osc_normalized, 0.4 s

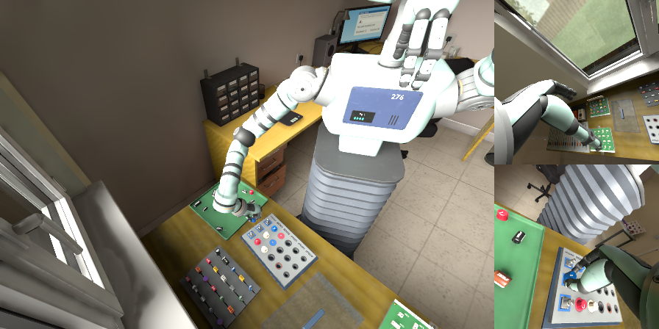R 307 -351 77, 0 -1 -100, -50 86 -1, 5, tips 13 27 105, 13 54 105, 5 37 56. L 399 -79 740, 0 0 -100, -100 0 0, 81, tips 13 10 103, 18 -89 104, 3 -90 105. Base. Camera 777 -187 875, -67 -25 -70, -30 95 -5

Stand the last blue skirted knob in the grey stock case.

[0.250, 0.463, -0.025, 0.000, 0.000, 0.000, 1.00, 0.000, 0.000, 0.000, 0.000, 0.000, 0.000, 0.000, 0.000, 0.000, 0.000, 0.000, 0.000, 0.000, 0.000, 0.000, -1.00, 0.000, 0.000, 0.000, 0.000, 0.000, 0.000, 0.000, 0.000, 0.000, 0.000, 0.000, 0.000]
